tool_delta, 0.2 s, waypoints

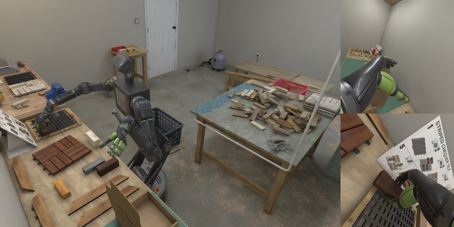R -1011 1035 1403, -23 95 20, -67 0 -74, 42, tips 15 19 124, 24 75 125, 7 75 125, -10 43 56, -22 42 51. L -304 713 793, -64 35 -69, -59 34 73, 96, tips 15 12 123, 21 -106 124, 4 -106 125, -13 -107 122, -28 -104 102. Base. Camera 1126, 1 54 84, 100 -1 0

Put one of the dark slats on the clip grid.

R459504517503499510485t502522495i498489498m499489497r500500500l500500500 L500500500500500500500t500500500i500500500m500500500l500500500
